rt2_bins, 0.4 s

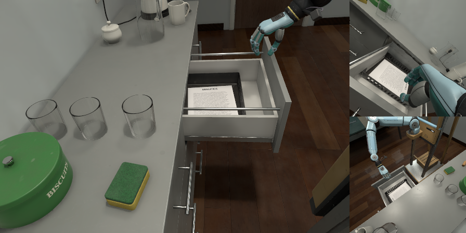R 785 203 845, 0 16 -99, -6 99 16, 30, tips 14 24 125, 21 69 125, 4 69 125, -12 70 122, -28 72 109. Camera -83 382 1299, 74 15 -66, 12 -99 -10

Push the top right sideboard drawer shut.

0 127 64 119 172 132 124 174 128 128 128 128 128 128 128 128 128 128 128 128 128 128 128
